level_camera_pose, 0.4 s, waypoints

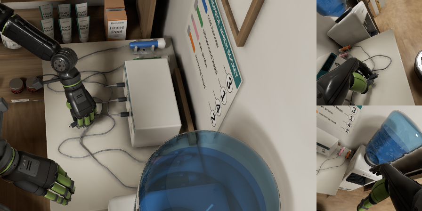R -143 932 358, 0 100 0, 100 0 -8, 96, tips 15 -12 123, 21 106 124, 4 106 125, -13 107 122, -28 104 102. L -115 1265 708, -6 100 -1, -61 -3 79, 8, tips 15 -38 123, 20 -63 126, 4 -60 125, -13 -57 122, -28 -58 109. Base. Camera 1309, 10 84 53, 99 -12 0
R464733340500600500600500492096t500500500i500500500m500500500r500500500l500500500 L471816427494600499439497579008t500500500i500500500m500500500r500500500l500500500 B500500500

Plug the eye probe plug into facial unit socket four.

L474813425492600499411494545000t502480492i500514495m500505498r500501499
